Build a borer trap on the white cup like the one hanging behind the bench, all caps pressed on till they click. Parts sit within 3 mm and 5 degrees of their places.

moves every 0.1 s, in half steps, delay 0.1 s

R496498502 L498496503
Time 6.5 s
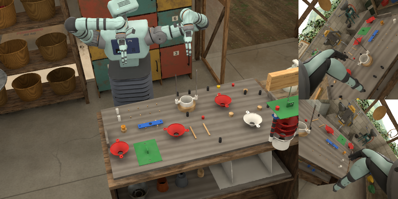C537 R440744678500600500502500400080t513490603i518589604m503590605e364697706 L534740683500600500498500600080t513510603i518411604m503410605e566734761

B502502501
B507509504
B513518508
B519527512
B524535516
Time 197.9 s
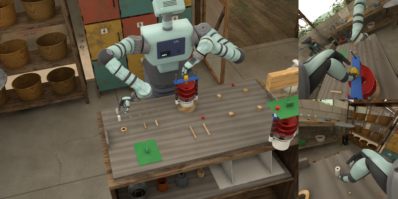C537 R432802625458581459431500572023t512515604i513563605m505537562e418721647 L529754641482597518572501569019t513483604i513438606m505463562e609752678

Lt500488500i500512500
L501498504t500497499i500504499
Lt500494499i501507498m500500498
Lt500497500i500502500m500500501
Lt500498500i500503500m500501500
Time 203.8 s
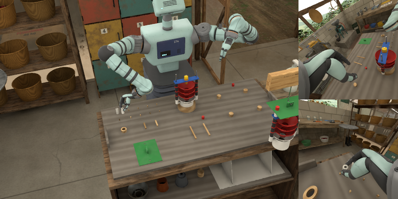C537 R434795622460581456426500568004t512527604i513551605m505537556e420714648 L577731641474596508531501595019t512483604i513438605m506463562e633736704

R574434518502478500500 L500496502500500498500
R574434518502480500500
R574434516500480500500
R574434516500478500500
R574434518500478500500
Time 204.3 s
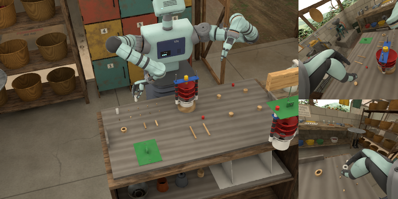C537 R457776626471581449413500549004t512527604i513551605m505537556e433702649 L578731641475596508530500595019t512483604i513438605m506463562e633735704

R574434518500480500500t501505499
R574434518500480500500
R574434516500478500500
R574434516500478500500e548464524
R574434518500478500500
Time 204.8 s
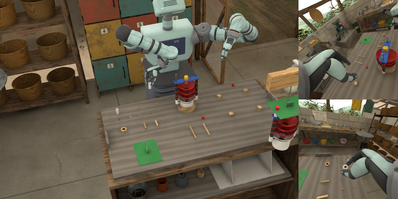C537 R479758631482581444405500530004t513528604i513551605m505537556e447689655 L579731641475596508530500595019t512483604i513438605m506463562e633735704

R572436518500478500500
R574438518500478500500
R578446519500480498500
R582460518500482498500
R572486516498486500500
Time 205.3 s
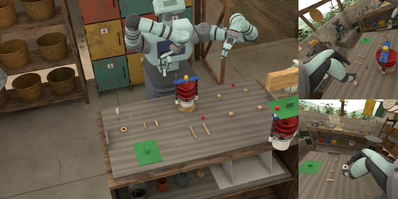C537 R501741635493581442401499510004t513528604i513552605m505537556e461679664 L579731641475596508530500595019t512483604i513438605m506463562e633735704

R554506513498490500500
R531516508 L496498501
R511516505
R501508502
hold
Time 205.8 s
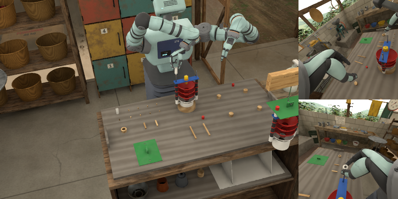C537 R515742638498581441400499503004t513528604i513552605m505537556e473681666 L579731641475596508530500595019t512483604i513438605m506463562e633735704

hold
hold
hold
hold
R494498501 L494496501
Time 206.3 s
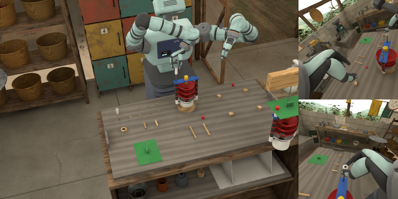C537 R515742638498581441400499503004t513528604i513552605m505537556e473681666 L579731641475596508530500595019t512483604i513438605m506463562e633735704

hold
hold
L496498501
hold
hold
R495496503500500498500
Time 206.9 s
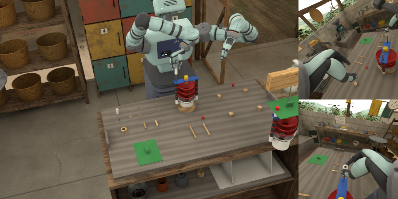C537 R514742638498581441400499503004t513528604i513552605m505537556e473681666 L578731641475596508530500595019t512483604i513438605m506463562e633735704

R495496505501500496500 L498496501
R495500505
R495504503
R498506501
R498508501
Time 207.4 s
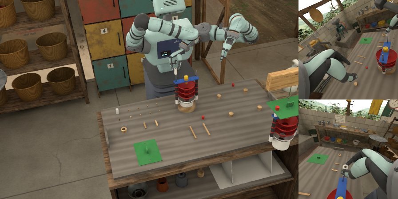C537 R514743638499581442400501503004t513528604i513552605m505537556e472681665 L578731641475596508530500595019t512483604i513438605m506463562e633735704

R498510501
R498512501
R498516501
R497524503
R497534503t502504499
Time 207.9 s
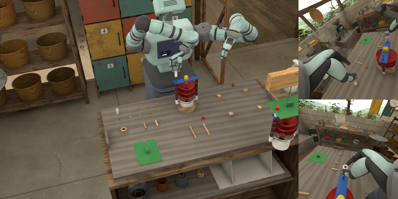C537 R514748638499581441400501503004t513528604i513552605m505537556e473684663 L578731641475596508530500595019t512483604i513438605m506463562e633735704

R498540501e507534471
R498532501e504528476
R498518501
R496506501
R497500503
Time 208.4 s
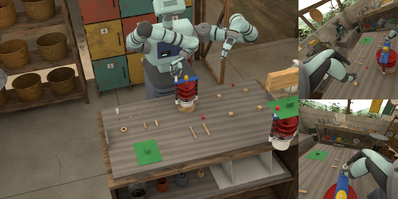C537 R514756638499581441400501503004t514528604i513551605m505537556e475690658 L578731641475596508530500595019t512483604i513438605m506463562e633735704

R497498503
hold
Rt500503499i500497499
Rt500501500i500499500
R498500501t500499500i500501500
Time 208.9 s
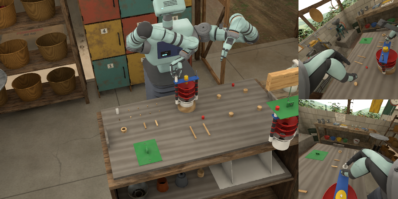C537 R514756638499581442400501503004t514527604i513552605m505537556e475690658 L578731641475596508530500595019t512483604i513438605m506463562e633735704

R497498503t500499500i500501500
Rt500498500i500502500
R497494505t500497500i500503500
R496494507t500494500i500506500m500500501
R497492512t500493500i500506500m500500502
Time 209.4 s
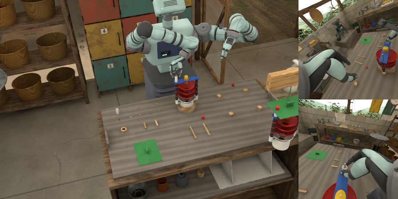C537 R514756639499581442400501503009t514524604i513555605m505537556e475690658 L578731641475596508530500595019t512483604i513438605m506463562e633735704

R497490520t499495500m500500505
R491486535500502500500t499497500m500500505
R479488542500508500500i499501500m500500504
R450508527500520500500
R425528504500532500500
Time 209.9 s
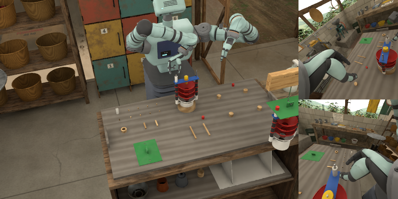C537 R512754646498581441400501506017t513519604i513560605m505537561e474688659 L578731641475596508530500595019t512483604i513438605m506463562e633735704

R414538491500538500500m500500501
R410540490502538500500
R411540492502536500500
R415540493500536500500e437548464
R415540493500538500500
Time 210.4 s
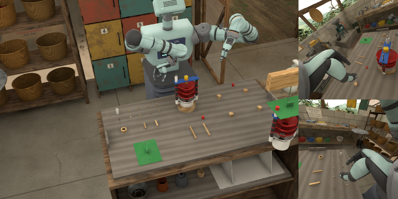C537 R487765644477581446409501541017t513518604i512560605m506537562e460696650 L578731641475596508530500595019t512483604i513438605m506463562e633735704

R413540493500538502500
R414540491500536502500
R416540491500536500500
R416542491500536500500
R416544491500536500500
